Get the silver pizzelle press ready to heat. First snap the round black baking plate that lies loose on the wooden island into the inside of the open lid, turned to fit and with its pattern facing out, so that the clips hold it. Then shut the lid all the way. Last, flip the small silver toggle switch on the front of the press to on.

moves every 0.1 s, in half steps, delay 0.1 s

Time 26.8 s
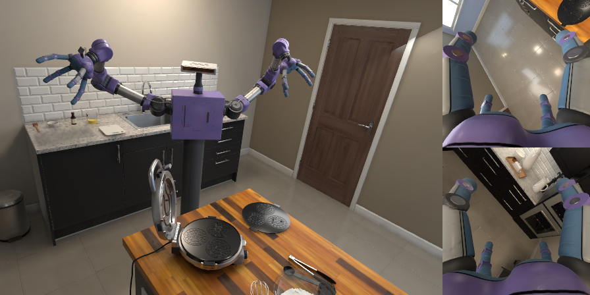C524 R325574558452550428420509559195t500390679i609500679m500609679r391500679 L623567660544573448420506440195t500610679i610500679m500390679r390500679

hold
E507510
E525533
E545560
E555574
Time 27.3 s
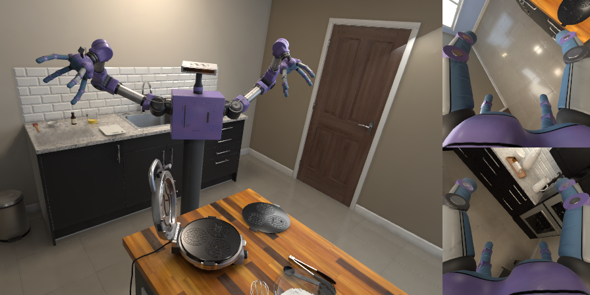C524 R325574558452550428420509559195t500390679i609500679m500609679r391500679 L623567660544573448420506440195t500610679i610500679m500390679r390500679

E550567
hold
hold
hold
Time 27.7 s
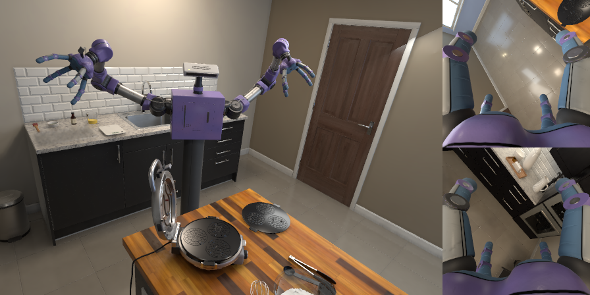C524 R325574558452550428420509559195t500390679i609500679m500609679r391500679 L623567660544573448420506440195t500610679i610500679m500390679r390500679

hold
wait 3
Li498500500m500502500r502500500
Li493500502m500507502r517500505
Li493500502m500507502r517500505
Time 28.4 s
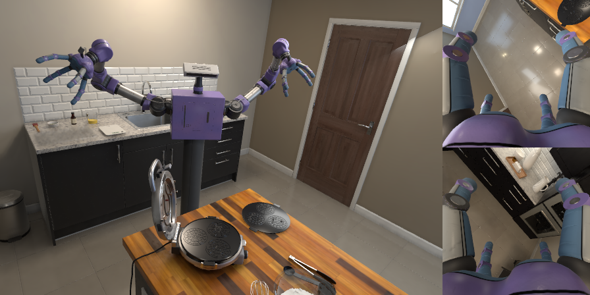C524 R325574558452550428420509559195t500390679i609500679m500609679r391500679 L623567660544573448420506440195t500610679i608500679m500392679r392500679

Li493500501m500507501r517500504
Li495500501m500505501r517500503
Li495500500m500505500r517500502
Li495500500m500505500r517500502
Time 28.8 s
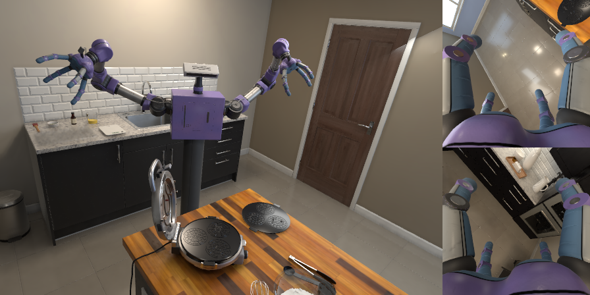C524 R325574558452550428420509559195t500390679i609500679m500609679r391500679 L623567660544573448420506440190t500610679i600500681m500400681r414500685

Li495500500m500505500r517500501
Li494500500m500506500r517500500
Li494500500m500506500r517500499
Li494500500m500506500r517500499
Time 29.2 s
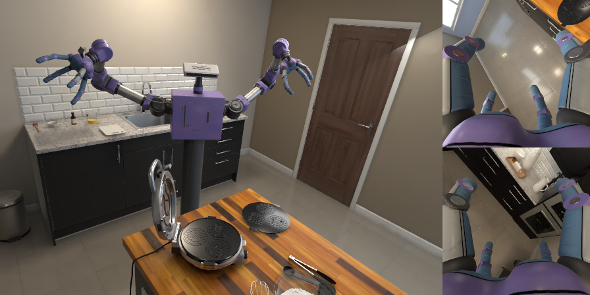C524 R325574558452550428420509559195t500390679i609500679m500609679r391500679 L623567660544573448420506440183t500610679i593500681m500407681r435500686

Li494500500m500506500r517500498
R499502496499500498500t500505500i495500500m500495500r505500500 L499500496500502500500i495500499m500505499r516500497
R494516478495498486500 L500504471497510503500i495500499m500505499r516500497
R489532458493494473500t500504500 L499508444492520508500i495500499m500505499r514500497
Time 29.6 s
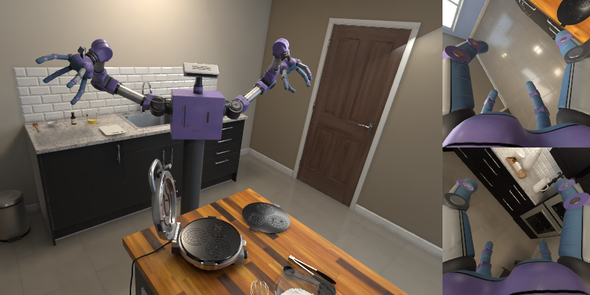C524 R325575557453550427420511559194t500393679i606500679m500606679r394500679 L622567659543573447419505441176t500610679i586500680m500414680r455500683

R488548437491492462500t500503500i496500500m500496500r504500500 L496510422486528513500i495500499m500505499r512500498
R491556425491492456500t500503500i496500500m500496500r504500500 L494508414484532514500i496500499m500504499r512500497
R495564418490492452500t500503500i496500500m500496500r504500500 L493508403479534517500r512500497
R501568418490494452500t500503500i496500500m500496500r504500500 L489508394476534520500r512500497
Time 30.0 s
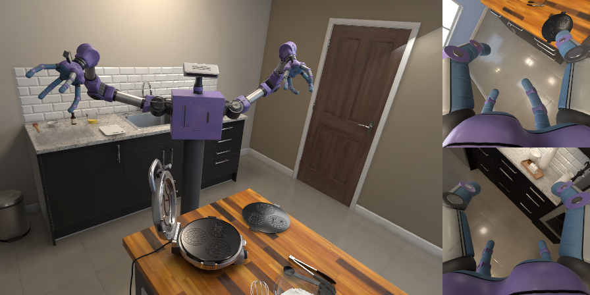C524 R323586543473556422424537553183t500398679i601500679m500601679r399500679 L621569642524571433409492460171t500610679i580500679m500420679r470500680

R509560428494494461500t500503500i496500500m500496500r504500500 L489506402475530522500r511500497
R511548445496496470500t500503500i496500500m500496500r504500500 L491504419476526520500r511500496
R510540455497496474500t500503500i496500500m500496500r504500500 L490502429476522519500r511500495
R516546448497496472500t500503500i496500500m500496500r504500500 L492504415473522524500r511500495
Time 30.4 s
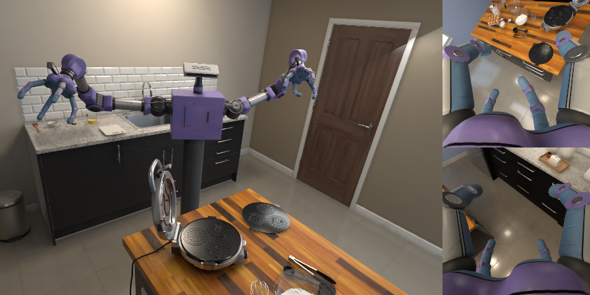C524 R325598529493558419436560548174t500402679i596500679m500596679r404500679 L618570622498560420405473482170t500610679i580500679m500420679r484500676

R523556436499496467500t500503500i496500500m500496500r504500500 L492506392466526534500r511500495
R530558434499494467500t500503500i496500500m500496500r504500500 L496510385460526539500r510500496
R529548446499496473500t500503500i496500500m500496500r504500500 L501510405466518534500r510500495
R520534466499498481500t500503500i496500500m500496500r504500500 L500506430474512528500r510500495
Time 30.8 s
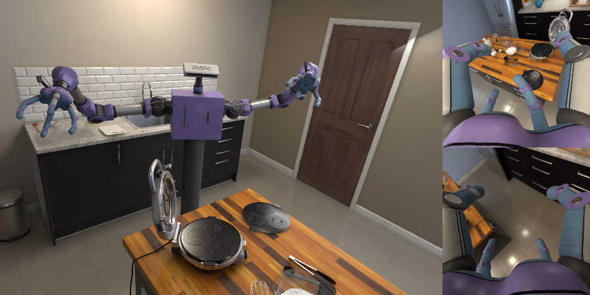C524 R331610516509557418450574545166t500406679i591500679m500591679r409500679 L615572600471535411414449508170t500610679i580500679m500420679r496500670

R517528474498498485500t500504500i496500500m500496500r504500500 L502504440477508523500r509500495
R518530472500498485500i496500500m500496500r504500500 L503510441479506523500
R520530470500498484500t500504500i496500500m500496500r504500500 L508514440479506525500
R525528469500498484500t500504500i496500500m500496500r504500500 L508520438478504529500
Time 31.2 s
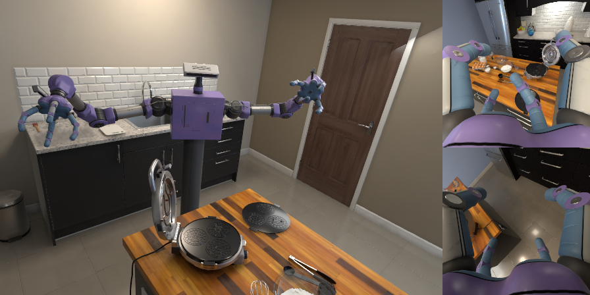C524 R336616510518555418459579545157t500410679i587500679m500587679r413500679 L615573587461514409426437522170t500610679i580500679m500420679r506500665

R527532468500498484500t500504500i496500500m500496500r504500500 L509526436477502531500
R530534465501496482500t500503500i496500500m500496500r504500500 L510530430477500533500
R532536465501496482500t500503500i496500500m500496500r504500500 L511532428476500535500
R537536464501498482500t500504500i496500500m500496500r504500500 L507538427476498537500
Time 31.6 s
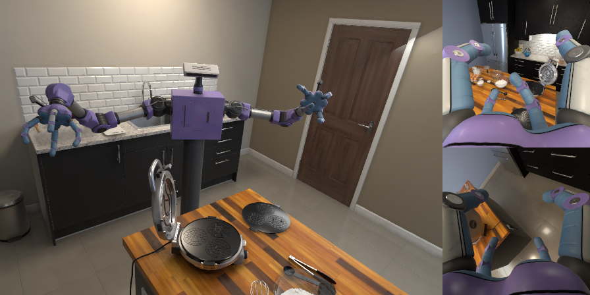C524 R342623503527553419469584544148t500415679i582500679m500582679r418500679 L617577573458489410443426535170t500610679i580500679m500420679r507500665

R538538465503498480500t500504500i496500500m500496500r504500500 L505546429476494537500
R543538464503496480500t500504500i495500500m500495500r504500500 L505550427477492539500
R545538464503496480500t500504500i495500500m500495500r504500500 L501552426478490542500
R546536467503496480500i495500500m500495500r505500500 L496554431482488543500
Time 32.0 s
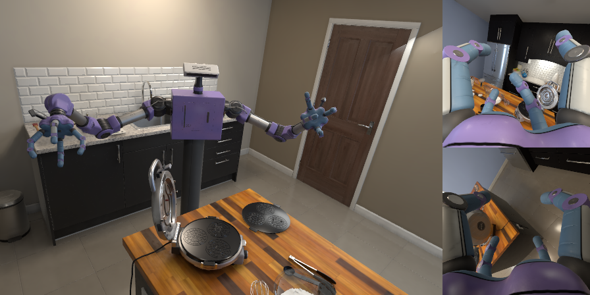C524 R351631495536550421480587546138t500420679i577500679m500577679r422500679 L619586557469463413464420547170t500610679i580500679m500420679r507500665

R546536469503498480500t500503500i495500500m500495500r505500500 L493558432484488543500
R548536469503498482500t500503500i495500500m500495500r505500500 L493558434484486543500
R551536470503496482500t500504500i495500500m500495500r505500500 L489560433488482546500
R554536469503496482500t500504500i495500500m500495500r505500500 L487562434491480549500
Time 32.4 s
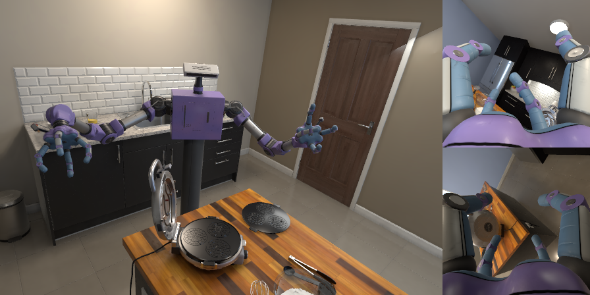C524 R362639488545546423491588548128t500424679i572500679m500572679r428500679 L619598543492446416486417554170t500610679i580500679m500420679r507500665

R551532472503496482500t500504500i495500500m500495500r505500500 L487558441491482547500
R541524480504498486500t500505500i495500500m500495500r505500500 L491546456496486536500
R528516487503498490500t500505500i495500500m500495500r505500500 L496536470502490525500
R525512492502498492500t500505500i495500500m500495500r505500500 L497530479503492519500
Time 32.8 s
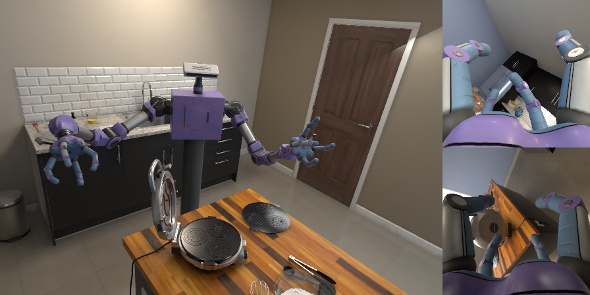C524 R372645483552543426500587550117t500429679i566500679m500566679r434500679 L617608532518444419504418558170t500610679i580500679m500420679r507500665

R523514490502498494500t500505500i495500500m500495500r505500500 L496530476505492520500
R523514490502498494500t500505500i495500500m500495500r505500500 L496528476505492520500
R523512490502498492500t500505500i495500500m500495500r505500500 L496528478505492520500
R523512490502500492500t500505500i495500500m500495500r505500500 L496528478503492521500
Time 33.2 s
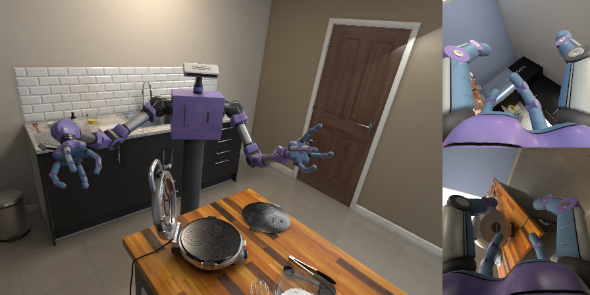C524 R377647481555541427504586551106t500435679i560500679m500560679r439500679 L617615527531450419513418556170t500610679i580500679m500420679r507500665

R537520487503498490500t500506500i494500500m500494500r506500500 L494540469507490529500
R566532478507496483500t500506500i494500500m500494500r506500500 L491576450517486546500
R589542470508494477500t500506500i494500500m500494500r506500500 L483608433527484561500
R600544469509494475500t500506500i494500500m500494500r506500500 L476624434537486564500
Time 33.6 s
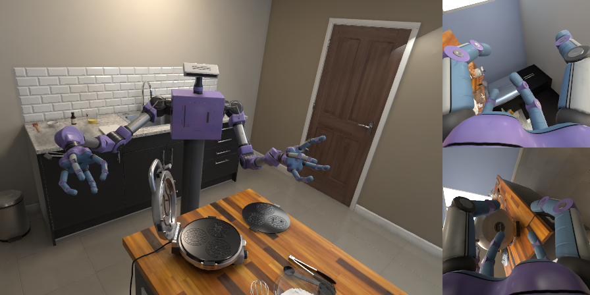C524 R388653477560538430512583554092t500442679i554500679m500554679r446500679 L616628518549468419531420551170t500610679i580500679m500420679r507500665

R600540475508494477500t500506500i494500500m500494500r506500500 L473624445542490559500
R598536481510494480500t500506500i494500500m500494500r506500500 L470628457547494556500
R593534484509494482500t500506500i494500500m500494500r506500500 L466626466551498551500
R584528487509494484500t500506500i494500500m500494500r506500500 L460620479552504547500
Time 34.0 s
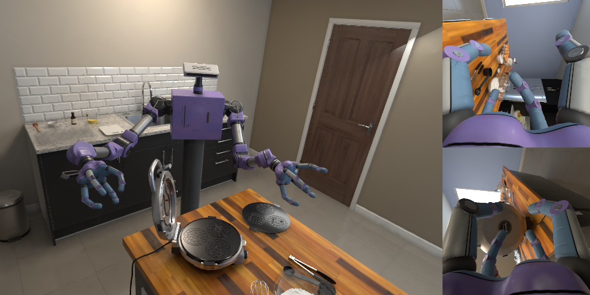C524 R410661472569532435522576561077t500450679i547500679m500547679r453500679 L610657507558517420562427530170t500610679i580500679m500420679r507500665

R575522491508496486500t500506500i494500500m500494500r506500500 L459608491551506543500
R564516494506496487500t500506500i494500500m500494500r506500500 L462590502548508536500
R553514496505496491500t500506500i494500500m500494500r506500500 L464568509542510528500
R542512497504496493500t500506500i494500500m500494500r506500500 L472548513534510521500
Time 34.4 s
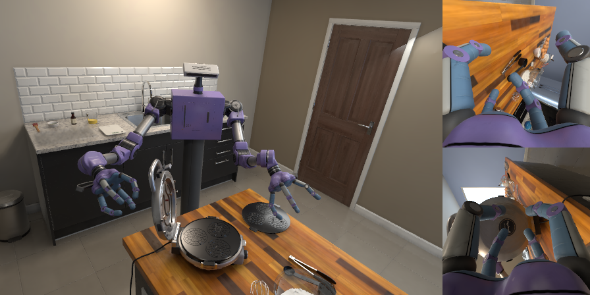C524 R425666470575527439527571565063t500458679i540500679m500540679r460500679 L601680506544558431581442503170t500610679i580500679m500420679r507500665

R533510499503498495500t500506500i494500500m500494500r506500500 L478532511523508514500
Rt500506500i494500500m500494500r506500500 L490516506512504507500
R504500501501500498500t500506500i494500500m500494500r506500500
Rt500506500i494500500m500494500r506500500
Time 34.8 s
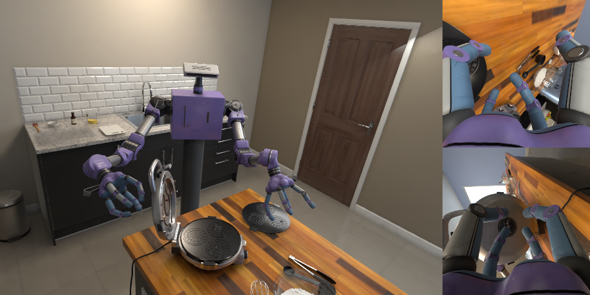C524 R431667470576526441529568567048t500465679i533500679m500533679r467500679 L597687508535570438586450492170t500610679i580500679m500420679r507500665

Rt500506500i494500500m500494500r506500500
Rt500506499i494500499m500494499r506500499
Rt500506499i494500499m500494499r506500499
Rt500505500i494500500m500494500r506500500
